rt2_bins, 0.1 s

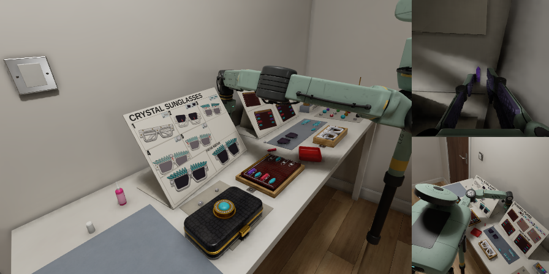R 713 -435 45, 10 -7 -99, 80 -59 13, 26. Base. Camera 734 513 401, 7 -92 -39, -99 -4 -10

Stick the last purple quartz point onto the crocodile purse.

0 127 129 121 128 128 128 212 128 128 128
